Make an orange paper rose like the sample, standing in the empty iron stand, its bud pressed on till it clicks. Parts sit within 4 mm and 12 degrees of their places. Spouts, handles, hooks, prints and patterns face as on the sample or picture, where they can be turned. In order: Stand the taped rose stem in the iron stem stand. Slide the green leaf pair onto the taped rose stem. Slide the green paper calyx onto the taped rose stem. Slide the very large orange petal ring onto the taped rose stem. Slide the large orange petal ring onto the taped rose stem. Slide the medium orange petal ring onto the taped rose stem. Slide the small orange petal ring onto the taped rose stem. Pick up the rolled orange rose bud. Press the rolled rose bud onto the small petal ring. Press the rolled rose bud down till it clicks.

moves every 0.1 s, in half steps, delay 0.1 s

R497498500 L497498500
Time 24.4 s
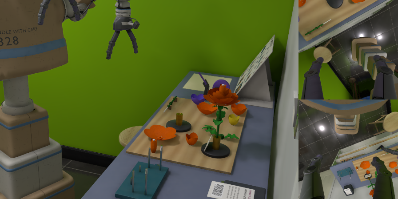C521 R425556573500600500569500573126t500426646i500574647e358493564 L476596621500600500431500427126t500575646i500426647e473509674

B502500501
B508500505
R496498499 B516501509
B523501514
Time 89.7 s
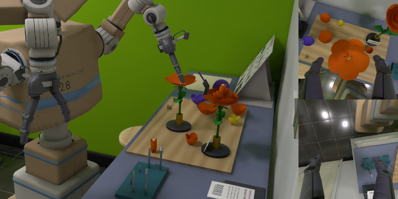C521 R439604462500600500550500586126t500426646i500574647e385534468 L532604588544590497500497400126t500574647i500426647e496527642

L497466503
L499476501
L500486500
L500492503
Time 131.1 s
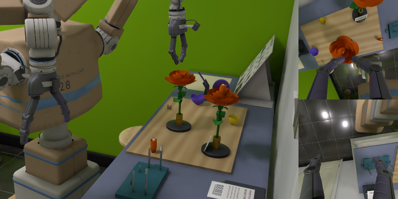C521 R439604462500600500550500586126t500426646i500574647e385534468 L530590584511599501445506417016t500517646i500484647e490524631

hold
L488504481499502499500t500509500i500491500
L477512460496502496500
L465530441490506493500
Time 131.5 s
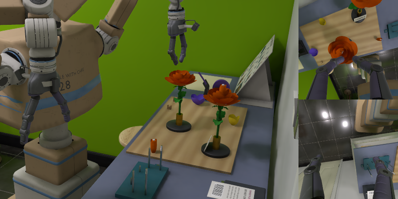C521 R439604462500600500550500586126t500426646i500574647e385534468 L528590581511599500444506417024t500521646i500480647e490524630

L462548432487508491500
L462560429483510489500
L459568427481512488500
L460570431481514488500
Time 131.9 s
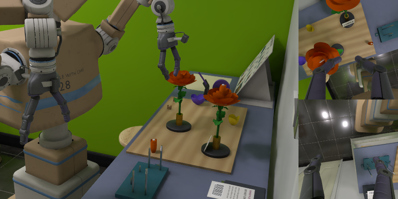C521 R439604462500600500550500586126t500426646i500574647e385534468 L521601566518598490440503420034t500526646i500475647e495527628

L463576431481514485500
L468576435481512485500
L466580436481512485500
L468582438481512485500
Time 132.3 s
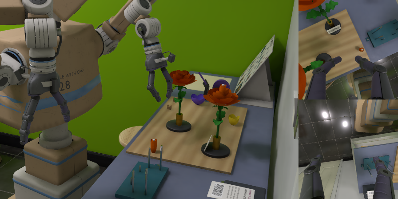C521 R439604462500600500550500586126t500426646i500574647e385534468 L515617551527594477433501426034t500526646i500475647e500533621

L469580442482512487500
L474578452485510486500e501540433
L481568464487508488500e498538441
L489556479491506492500e500534456
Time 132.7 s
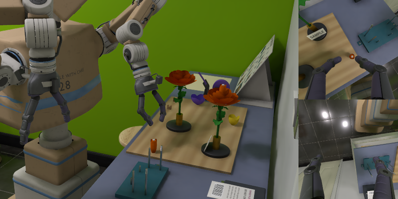C521 R439604462500600500550500586126t500426646i500574647e385534468 L509633539533588465428500431034t500526646i500475647e502540608

L495540490494504495500
L499526499
L497514500
L499506501
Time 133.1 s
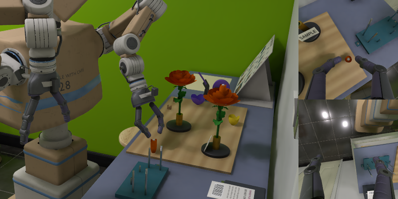C521 R439604462500600500550500586126t500426646i500574647e385534468 L508641537535585461426500433034t500526646i500475647e502546601

L499502501
hold
L500498503
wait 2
L499500501499490499500
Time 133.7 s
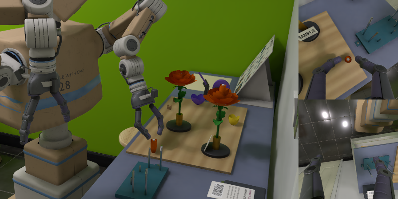C521 R439604462500600500550500586126t500426646i500574647e385534468 L508642536535585461426500433034t500526646i500475647e502547600

L499504501499480499500
L499506501500476500500
L497506503500476500500
L499506501500474500500
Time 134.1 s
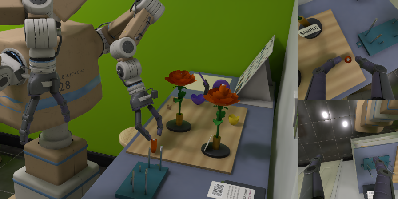C521 R439604462500600500550500586126t500426646i500574647e385534468 L508643536539585465434500425034t500526646i500475647e499547597

L499506501501476499500
L499514501501484499500
L497520503
L500518503
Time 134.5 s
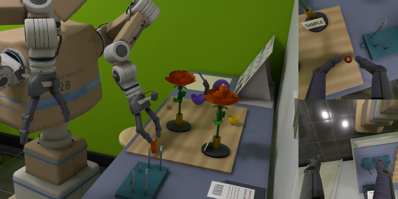C521 R439604462500600500550500586126t500426646i500574647e385534468 L508645536544585472447501415034t500526646i500475647e496550591

L500510503e513518498
L500504503e516518501
Le514514502
hold
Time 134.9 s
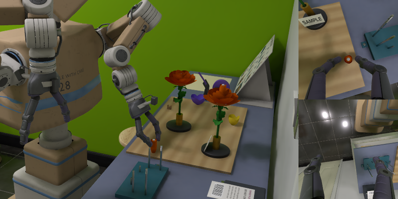C521 R439604462500600500550500586126t500426646i500574647e385534468 L508649536545585473447501415034t500526646i500475647e497553590

L497498503
hold
hold
L500498503
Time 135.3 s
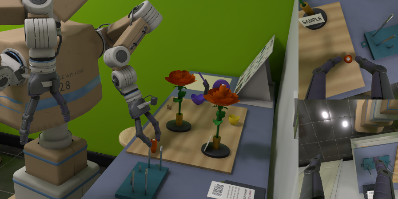C521 R439604462500600500550500586126t500426646i500574647e385534468 L508649536545585473447501415034t500526646i500475647e498554590

hold
L500498503t500496500i500505500
hold
Lt500496500i500505500
Lt500496501i500505500
Lt500496501i500505500
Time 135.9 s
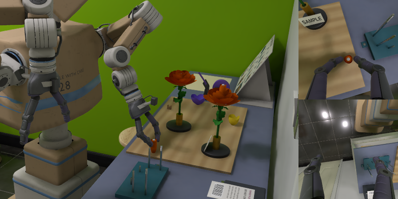C521 R439604462500600500550500586126t500426646i500574647e385534468 L508649536545585473447501415025t500521646i500480647e498554590

Lt500495500i500505500
Lt500494500i500505500
Lt500494500i500505500
Lt500497499i500506498
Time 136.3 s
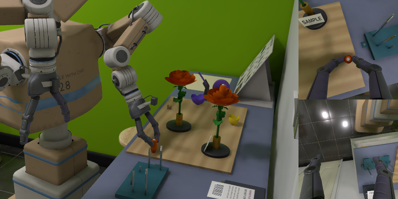C521 R439604462500600500550500586126t500426646i500574647e385534468 L508649536545585473447501415016t500516647i500484647e498554590

Lt500491495i500516493
Lt500485492i500524488
Lt500483492i500525488
Li500525488
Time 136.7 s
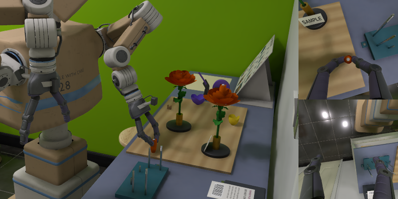C521 R439604462500600500550500586126t500426646i500574647e385534468 L508649536545585473447501415012t500515646i500486646e498554590

hold
L500494503
L500484506
L500468508
L505448515499506501500
L510434525499514501500
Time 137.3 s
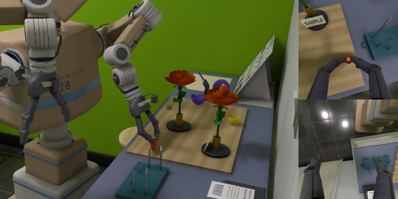C521 R439604462500600500550500586126t500426646i500574647e385534468 L508646537545585472447501415012t500515646i500486646e498552592

L520420540500520500500
L526408551500524500500
L528406558500528500500
L531402564500532500500
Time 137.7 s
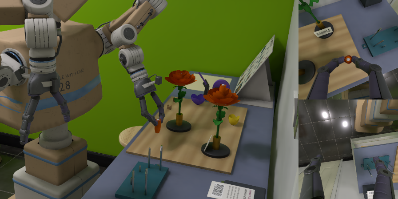C521 R439604462500600500550500586126t500426646i500574647e385534468 L512631544541585466436500423012t500515646i500486646e503542608

L532404565500532500500e519474639
L532408565501532501500e508486633
L534410567501532501500e504498626
L535414568501532501500
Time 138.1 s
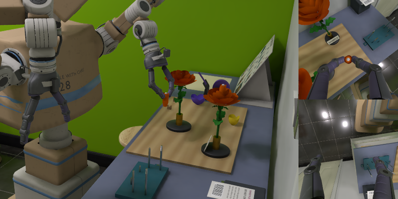C521 R439604462500600500550500586126t500426646i500574647e385534468 L518611557532585458420500439012t500515646i500486646e507536637

L538422573500530500500
L538434573500528500500
L535450568501522501500
L531460561503518500500
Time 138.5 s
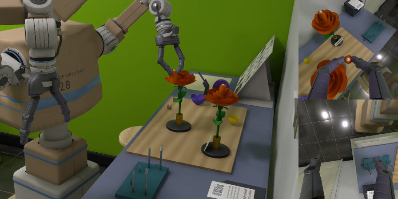C521 R439604462500600500550500586126t500426646i500574647e385534468 L526595571522585452409499458012t500515646i500486646e506539660

L525472550501514499500
L517484535500508500500
L511492524500504500500
L505494515
